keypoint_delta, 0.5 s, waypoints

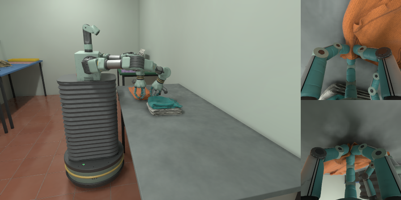R 25 444 1394, -36 89 27, -90 -26 -34, 4, tips 0 -12 144, 7 4 143, -9 4 143. L -71 448 1369, 1 100 -1, 27 0 96, 5, tips 0 12 143, 10 -4 143, -7 -4 142. Base. Camera 473, 1 32 95, 100 -2 0

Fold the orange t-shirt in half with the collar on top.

R495485515507502503493498497t500519488i477487483m523487482 L497475519497500506495500498t500482489i477512483m521511485 B500500500
